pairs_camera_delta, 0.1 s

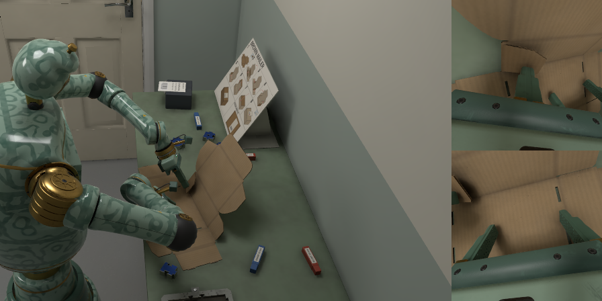R -157 213 1692, 53 48 70, 40 59 -70, 107. L -140 115 1787, 45 83 33, 2 36 -93, 0. Base. Camera 1245, 8 -78 -62

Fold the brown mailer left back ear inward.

R: position x=-1 y=+12 z=+8 rotation rx=-1.0 ry=-1.2 rz=+0.9 grip=+1 | L: position x=+8 y=+4 z=+2 rotation rx=+1.3 ry=-2.1 rz=-1.3 grip=+1 | base forward=+0 left=+0 turn_left=+0.0
